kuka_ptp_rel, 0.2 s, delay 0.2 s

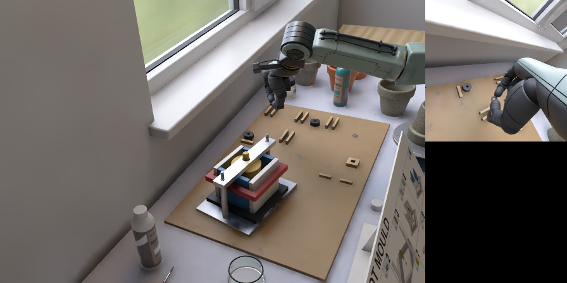R joints -12 14 89 -35 -89 64, 631 6 898, 0 -1 -100, 56 -83 1, 1, tips 23 41 129, 24 68 131, 8 53 78, -13 51 69. Torso joints 753. Camera 320 1020 1478, 38 -75 -55, -91 -41 -7

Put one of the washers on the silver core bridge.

PTP_REL {A1 -3.19, A2 -0.10, A3 0.95, A4 3.61, A5 3.57, A6 -8.39}
GRIP(0.0)
